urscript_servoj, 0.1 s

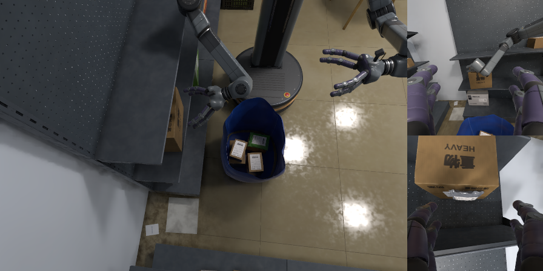R joints 71 47 -102 91 26 -106 40, 690 -447 952, 21 -87 -45, 97 24 0, 151, tips 22 -88 176, 22 88 176, -22 88 176, -22 -87 176. L joints 12 32 3 113 114 -76 27, 602 113 1161, 12 -99 -7, -98 -11 -15, 151, tips 22 88 176, 22 -88 176, -22 -88 176, -22 88 176. Torso joints 701. Camera 1205 -256 2003, -34 -10 -94, -11 99 -7
servoj([1.2317, 0.8234, -1.7887, 1.5946, 0.4451, -1.8441, 0.7067]) # right
rq_move(0) # right
set_thumb([0.022, -0.088, 0.176]) # right
set_index([0.022, 0.088, 0.176]) # right
set_middle([-0.022, 0.088, 0.176]) # right
set_ring([-0.022, -0.087, 0.176]) # right
servoj([0.2144, 0.5657, 0.0440, 1.9729, 1.9825, -1.3308, 0.4631]) # left
rq_move(0) # left
set_thumb([0.022, 0.088, 0.176]) # left
set_index([0.022, -0.088, 0.176]) # left
set_middle([-0.022, -0.088, 0.176]) # left
set_ring([-0.022, 0.088, 0.176]) # left
set_torso([0.701])

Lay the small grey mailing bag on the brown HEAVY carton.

halt
